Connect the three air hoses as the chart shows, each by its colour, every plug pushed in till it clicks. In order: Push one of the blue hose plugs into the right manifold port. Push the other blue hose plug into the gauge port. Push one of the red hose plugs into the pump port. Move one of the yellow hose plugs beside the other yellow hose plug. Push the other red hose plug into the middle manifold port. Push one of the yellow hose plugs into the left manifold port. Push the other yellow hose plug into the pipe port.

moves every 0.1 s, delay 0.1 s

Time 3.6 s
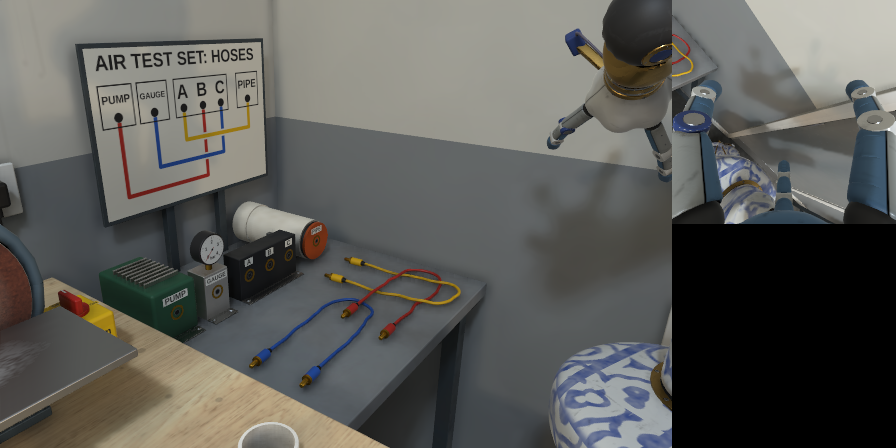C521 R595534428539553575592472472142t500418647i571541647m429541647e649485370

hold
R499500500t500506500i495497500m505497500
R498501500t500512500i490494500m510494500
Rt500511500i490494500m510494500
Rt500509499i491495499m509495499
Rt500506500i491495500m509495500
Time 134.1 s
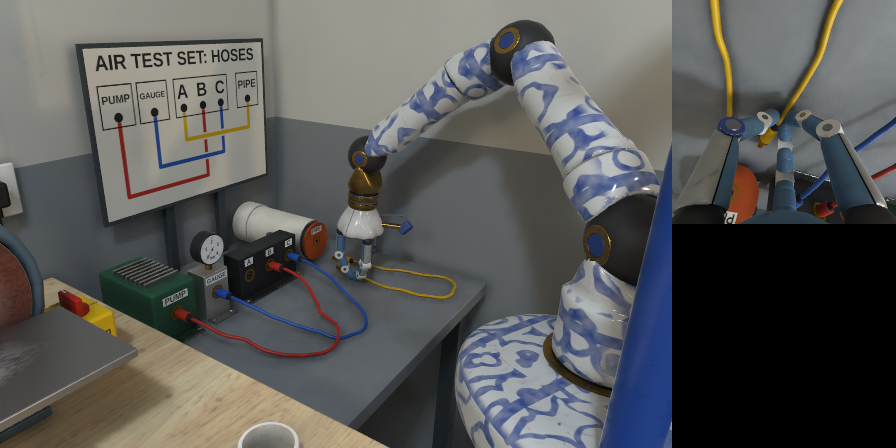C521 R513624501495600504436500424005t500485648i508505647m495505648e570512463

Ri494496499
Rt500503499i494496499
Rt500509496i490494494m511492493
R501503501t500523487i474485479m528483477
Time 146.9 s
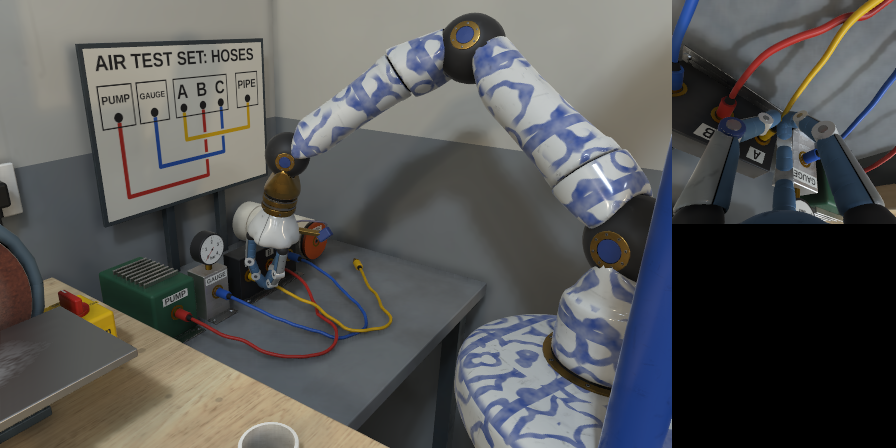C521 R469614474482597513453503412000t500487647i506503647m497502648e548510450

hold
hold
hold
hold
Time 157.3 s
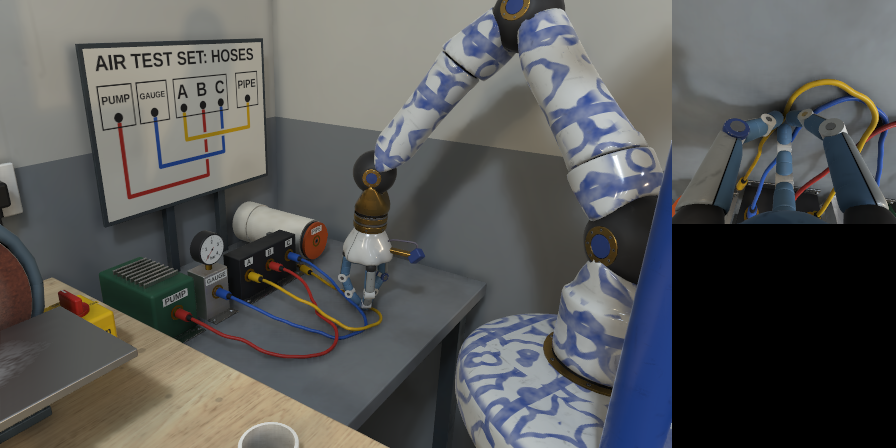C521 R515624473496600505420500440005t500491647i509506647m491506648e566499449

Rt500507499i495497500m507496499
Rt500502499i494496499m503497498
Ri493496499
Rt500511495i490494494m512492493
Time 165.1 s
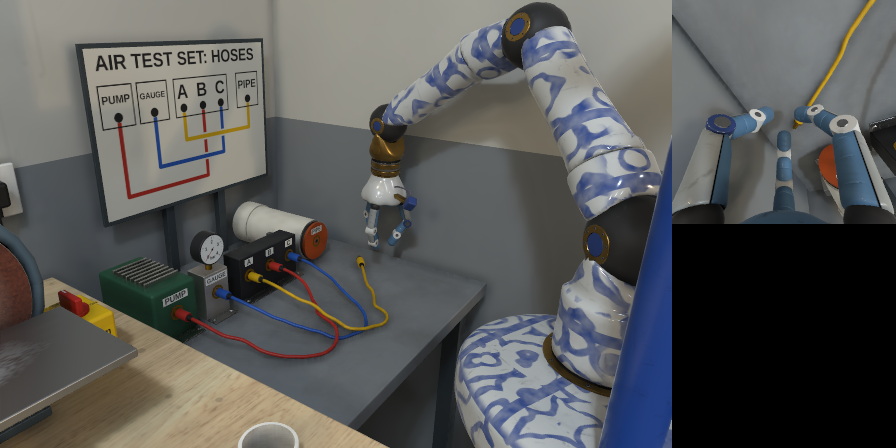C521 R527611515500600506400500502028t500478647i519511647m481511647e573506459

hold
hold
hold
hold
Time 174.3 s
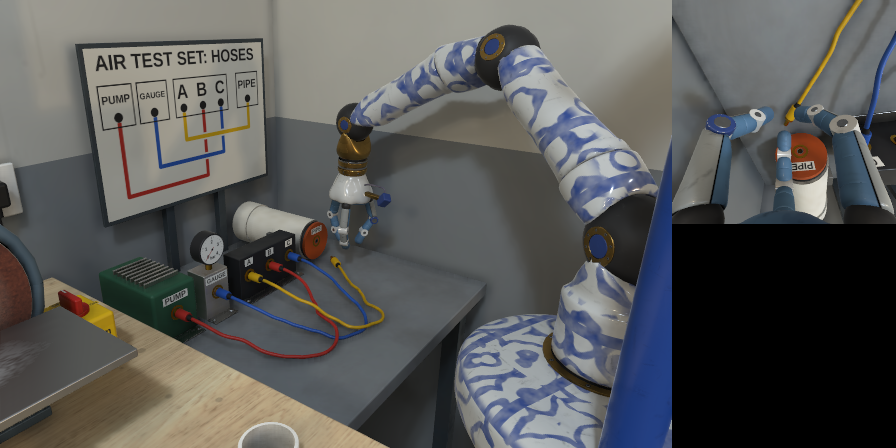C521 R509611516498600505403500475028t500478647i519511647m481511647e565514462

hold
hold
hold
hold
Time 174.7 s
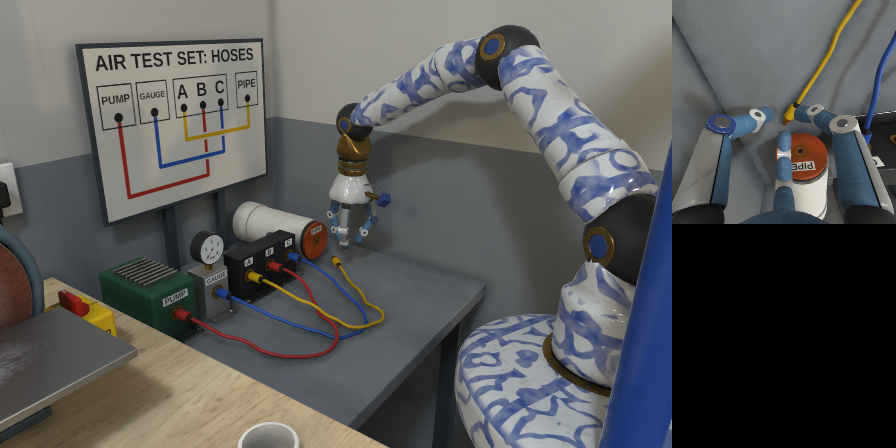C521 R509611516498600505403500475028t500478647i519511647m481511647e565514462

hold
hold
hold
hold
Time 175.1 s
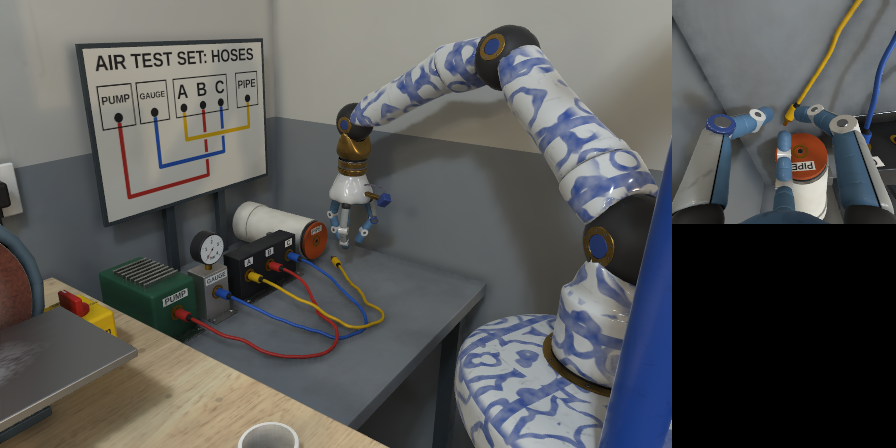C521 R509611516498600505403500475028t500478647i519511647m481511647e565514462

hold
hold
hold
hold
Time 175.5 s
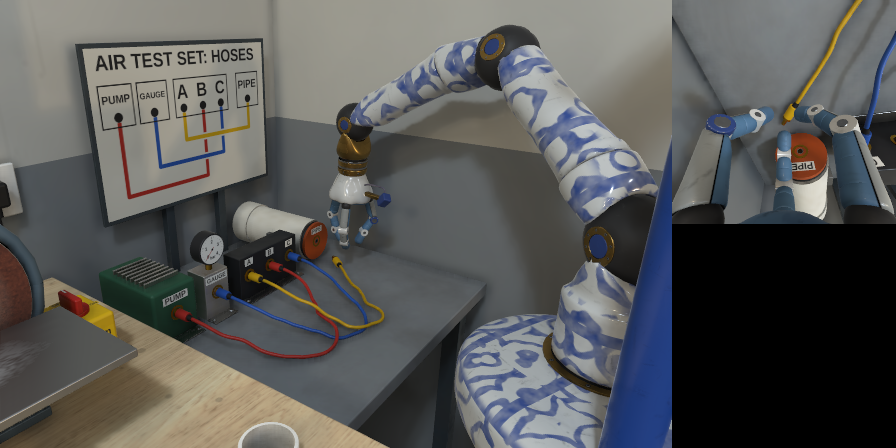C521 R509611516498600505403500475028t500478647i519511647m481511647e565514462

hold
hold
hold
hold
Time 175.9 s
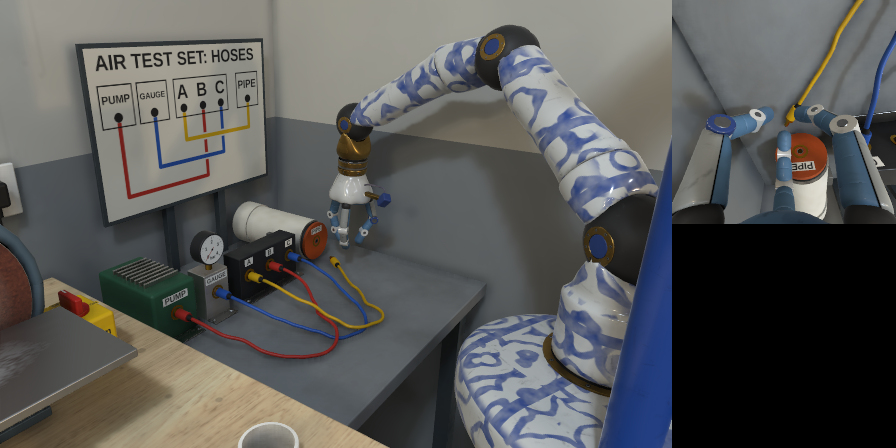C521 R509611516498600505403500475028t500478647i519511647m481511647e565514462

hold
hold
hold
hold
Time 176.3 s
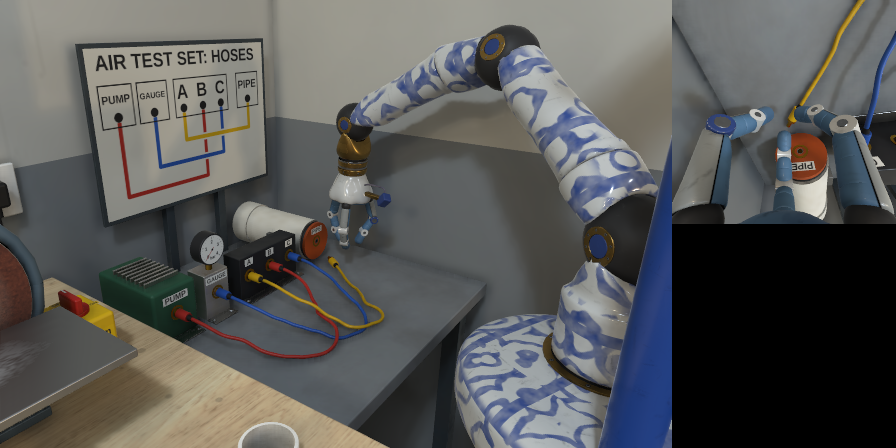C521 R509611516498600505403500475028t500478647i519511647m481511647e565514462

R495504496
R489510492
R484516488
R483520487
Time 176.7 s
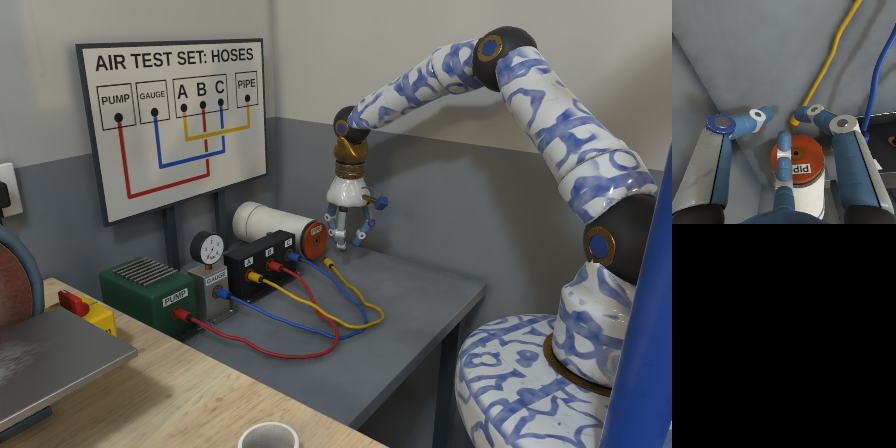C521 R506614514498600506403500475028t500478647i519511647m481511647e562516462

R487522490
R492521494501499499500t500503500i497498500m503498500
R497517497t500505500i495497500m505497500
R499512499500500500500t500505500
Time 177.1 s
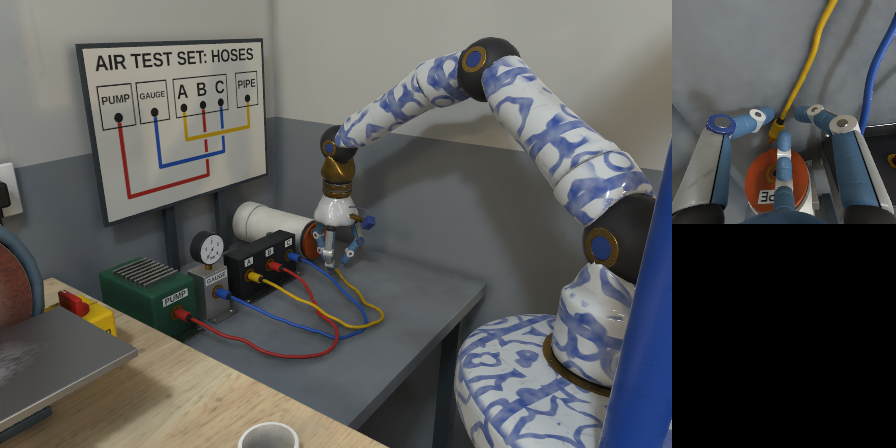C521 R501623510499600506403501474025t500480647i518510647m482510647e557520463

R501506500t500505500i495497500m505497500
Rt500505500i496498500m505497499
Rt500505500i496498500m506496499
Rt500505500i496498500m505496499
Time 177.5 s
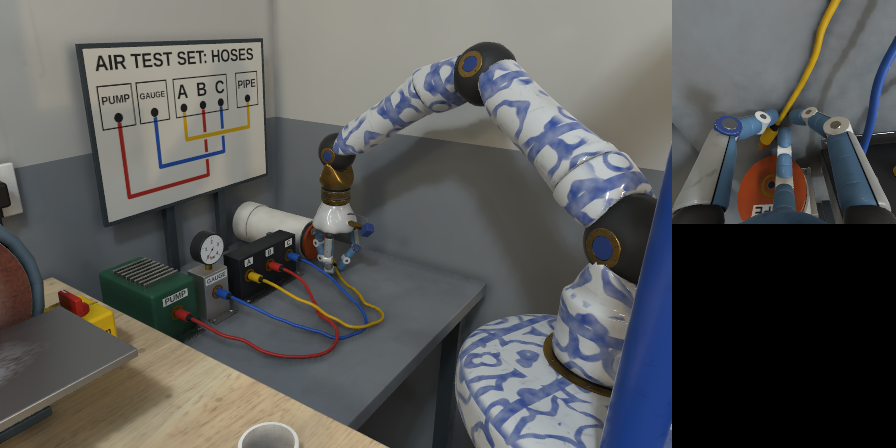C521 R501624510499600506403500475015t500484647i513507646m487508647e557520463

Rt500505500i496497500m504497500
Rt500506500i496497500m504497500
R499503501t500507499i495497499m505496499
Rt500502499i494496499m506495499
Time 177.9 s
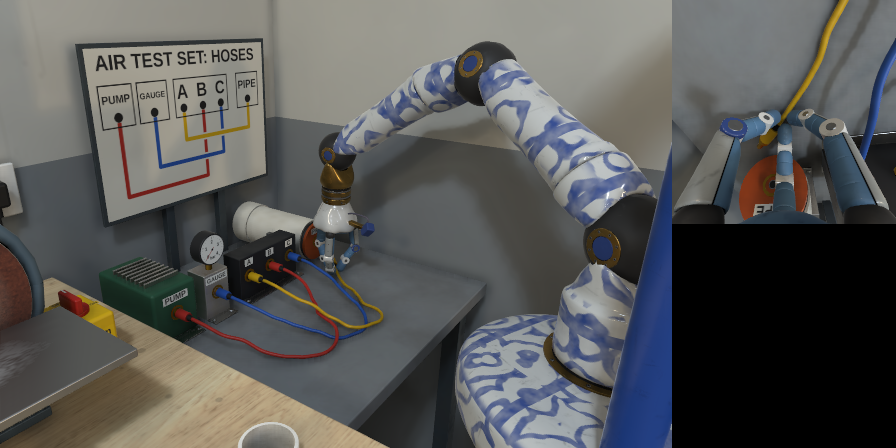C521 R502624510499600506403501475009t500487648i510507647m491507648e557520463

Rt500502498m506494499
Ri498498498m507494498
Rt500510495i490494494m510492493
R501504500t500524486i474485480m525484478
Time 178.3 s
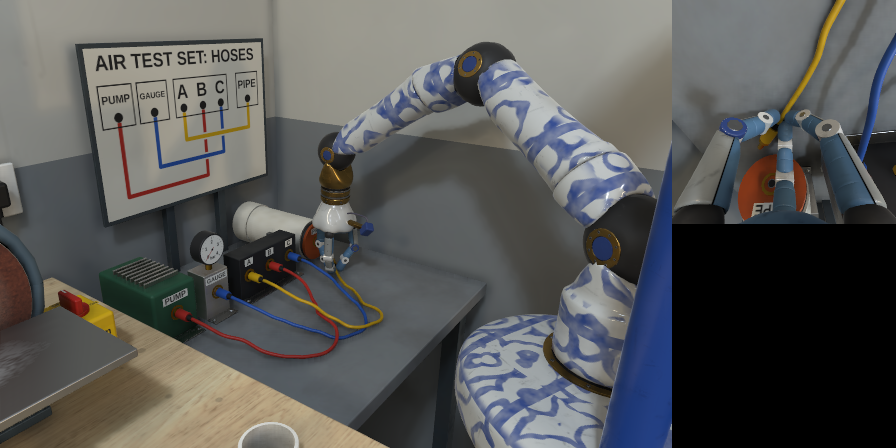C521 R501624510499600506403501475005t500486648i509505648m494505649e557520463

Rt500535476i463478464m536477460
Rt500538472i461477457m538475455
hold
R500501500t500536473
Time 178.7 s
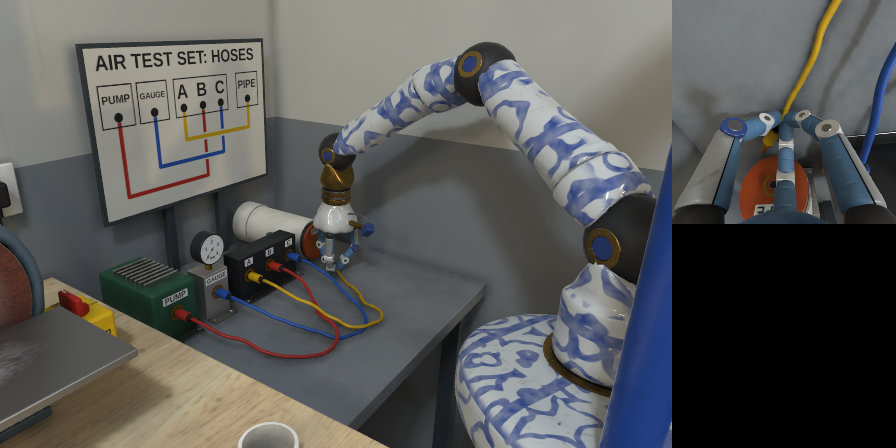C521 R501624510499600506403501475001t500488647i507504646m498505646e557520463

R500493500
R501482499500499501500
R507472496502496502500t500534476i463478462m534477461
R514468493505491504500t500529481i468481471m529480470e525469488
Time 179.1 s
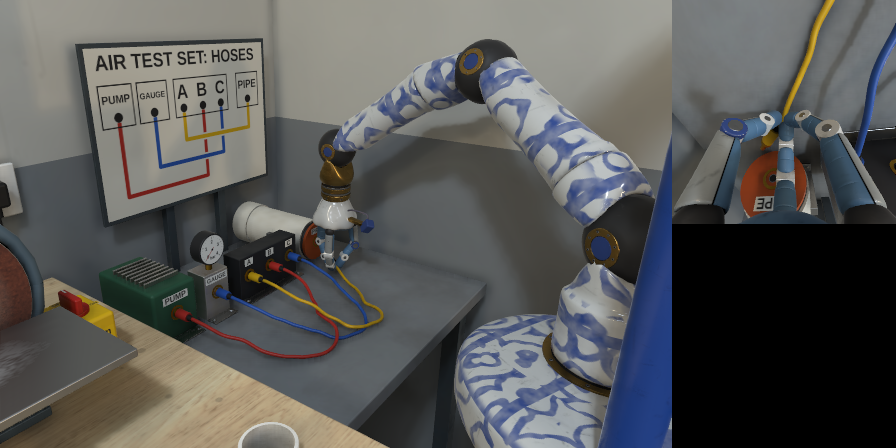C521 R501621510499600506403500474001t500488647i507504646m498505646e558518462

R523471488509483505500t500524486i474485479m524483479e535461482
R529478486511476505500t500521488i476486482m521484482
R524488490507472502500
R514496498502471497500t500520489i478487484m519485484
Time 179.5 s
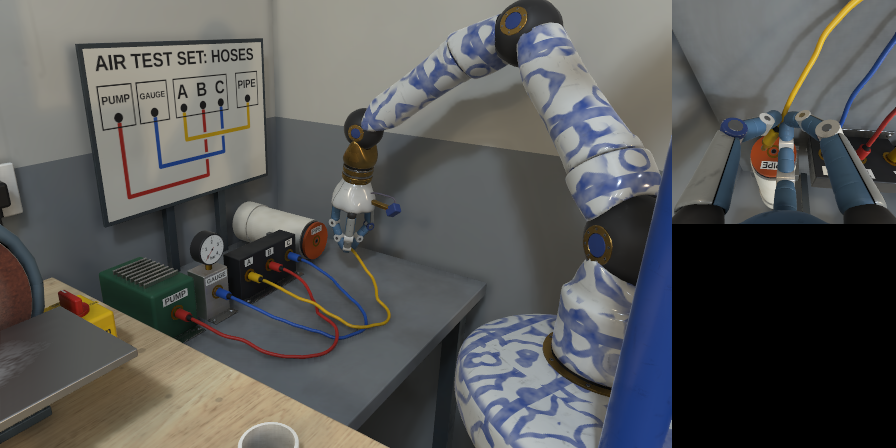C521 R511608505488598517415499448001t500488647i507504647m498505646e574501454

R503502506497473494500
R496505509494477493500t500522488i476486482m521484482
R492508511494483494500t500520489i478487484m519485484
R490510510495488496500
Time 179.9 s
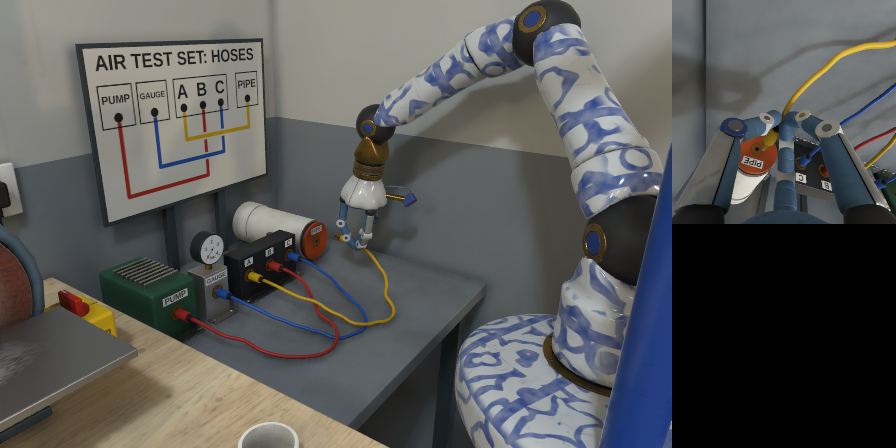C521 R512610507491599508440501420001t500488647i507504647m498505646e575509462

R491509507
R493508506500498500500
hold
hold
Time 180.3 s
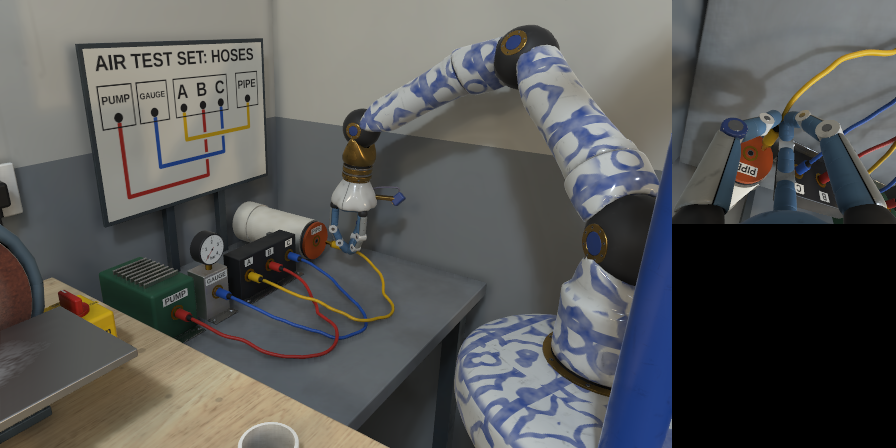C521 R509613510493600504447500415002t500488647i507504647m498505646e572515465

hold
hold
hold
R500500500498504498500
R501501501497507496500
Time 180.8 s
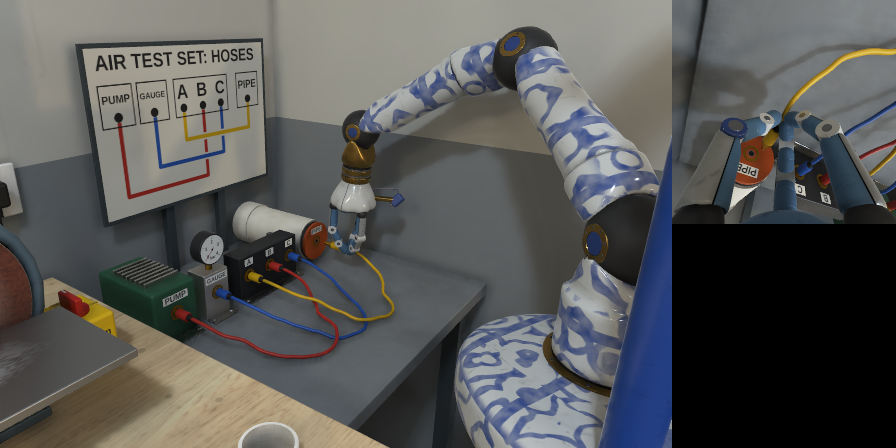C521 R509613510493600504446500416002t500488647i507504647m498505646e572515465

R500501501497507496500
R501500501498505497500
R501500500499503498500
hold
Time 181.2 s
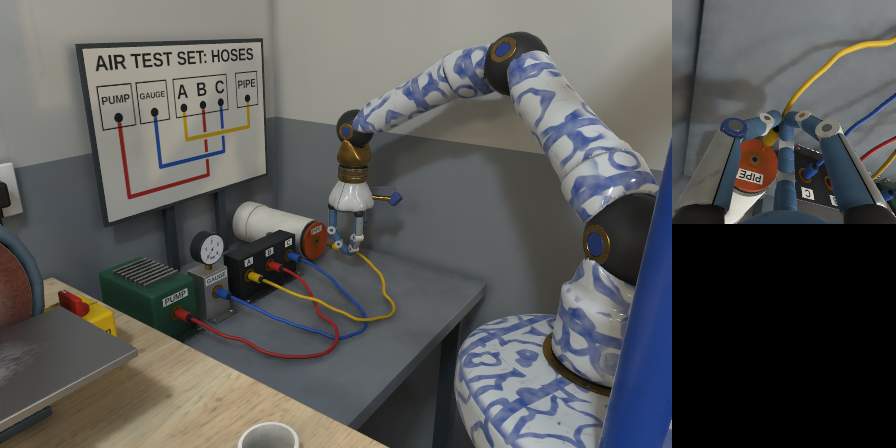C521 R509614511499600501438500421002t500488647i507504647m498505646e569517466

hold
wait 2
R497500502
R494500504
R492500505
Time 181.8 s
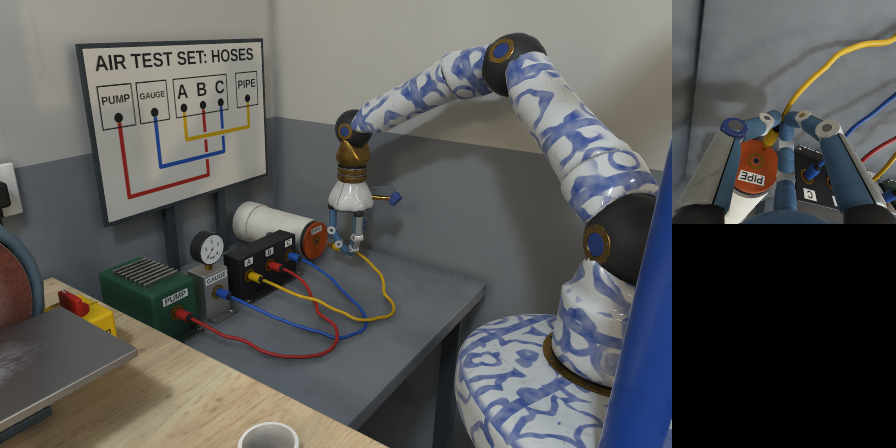C521 R509614511499600501438500422002t500488647i507504647m498505646e568518466

R491500506
R492500506
R493500506
R493499505
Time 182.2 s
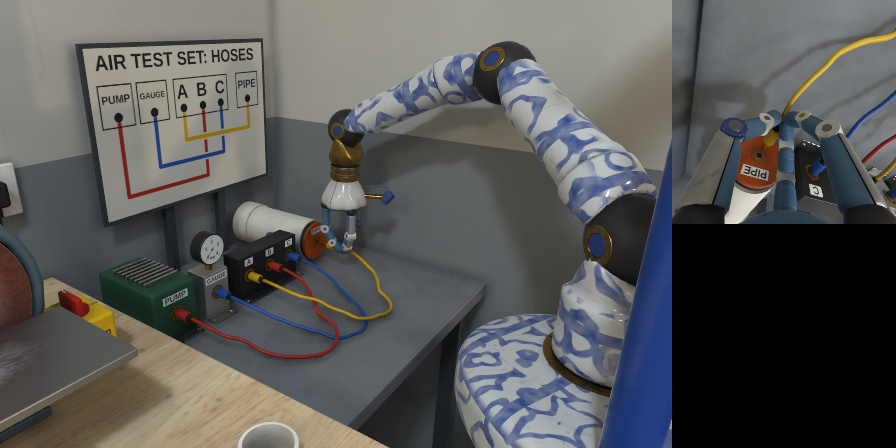C521 R506614513499600500438500421002t500488647i507504647m498505646e566520467

R494500504501500501500
R496500503502500502500
R497500503503500504500
R497500502506500508500
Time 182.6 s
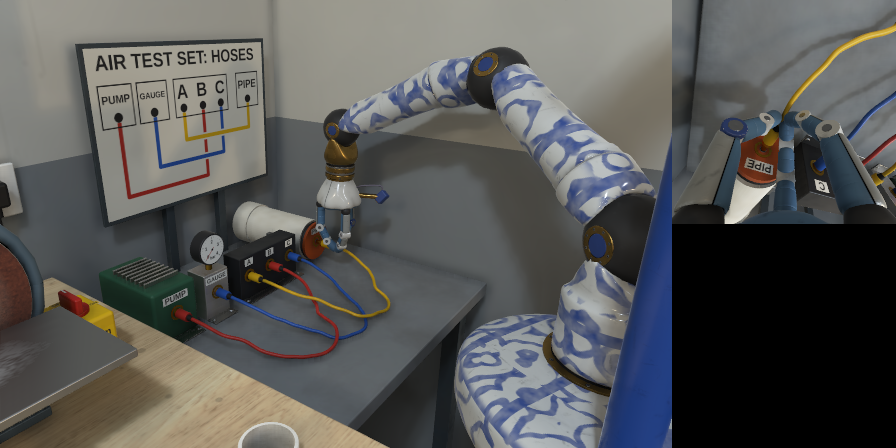C521 R503614515497600502438500421002t500488647i507504647m498505646e565521467

R498500502508500511500
R498499502507500511500t500524486i474485479m523483479
R497500502505500508500t500527483i470483475m527481474
Rt500530480i467481470m530479469
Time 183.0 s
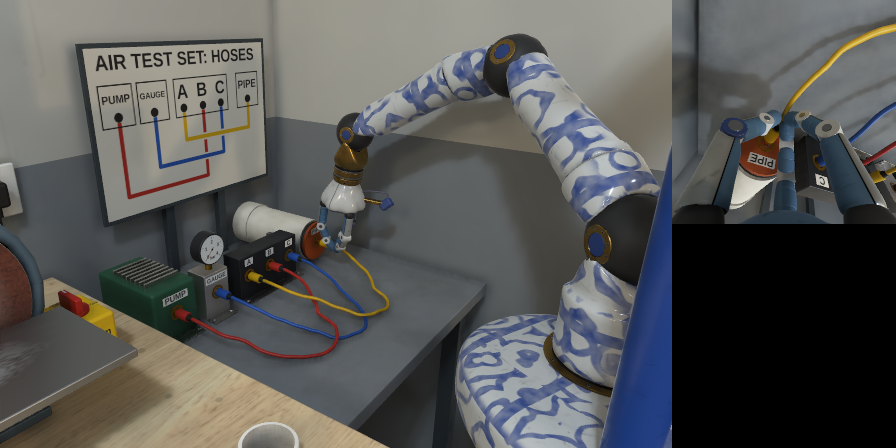C521 R502614516484598511438499422002t500488647i507504647m498505646e571516466

R497499501501500502500t500533477i464479465m533477464
Rt500535474i462478460m535476459
Rt500536472i461477457m536475456
hold
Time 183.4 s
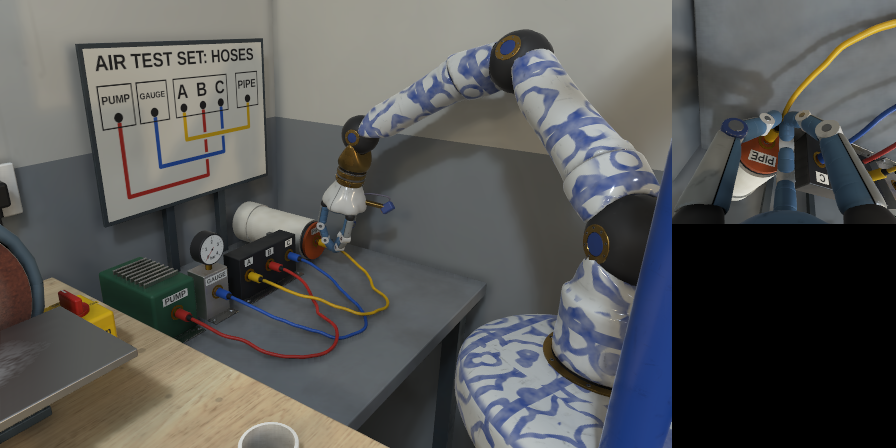C521 R502615516482597513438499422001t500488647i507504646m498505646e571516466

hold
R497500501
R495501502m536476457
R493500504
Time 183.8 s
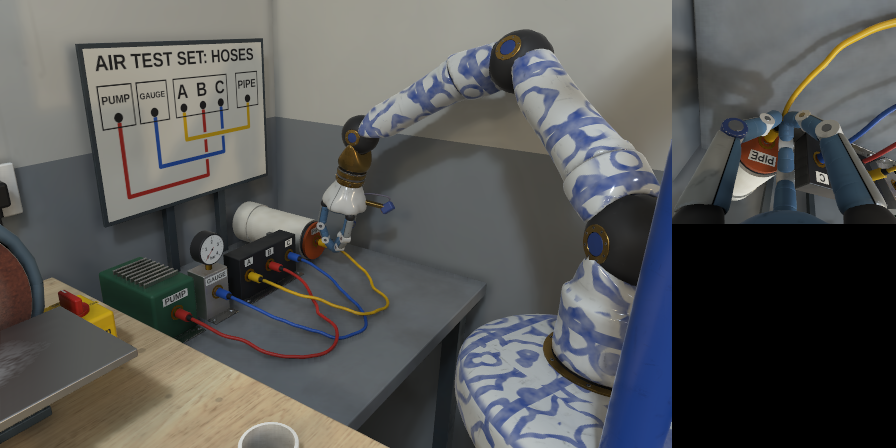C521 R502615516482598513438499422000t500488647i507504646m498504646e571516466

R491499506
R489499507
R487500508
R486500509
